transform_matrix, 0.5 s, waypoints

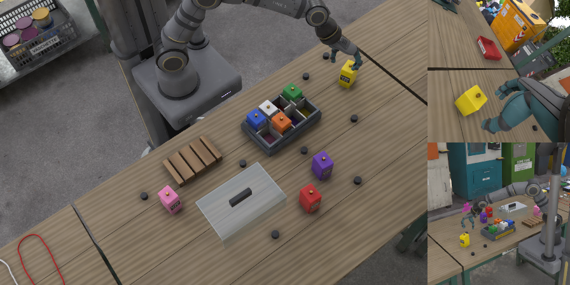R 406 417 126, -1 0 -100, 88 48 -1, 52, tips 13 7 104, 20 71 105, 6 71 105. Base. Camera 1025 -375 1285, -47 23 -85, 57 81 -10
matrix: -0.478 0.878 -0.013 0.406 0.878 0.478 0.002 0.417 0.008 -0.010 -1.000 0.126; gripper: 0.052; thumb: 0.013 0.007 0.104; index: 0.020 0.071 0.105; middle: 0.006 0.071 0.105
base: 0.000 0.000 0.000

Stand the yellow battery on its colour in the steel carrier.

matrix: -0.332 0.943 0.000 0.404 0.943 0.332 -0.002 0.452 -0.002 0.000 -1.000 0.107
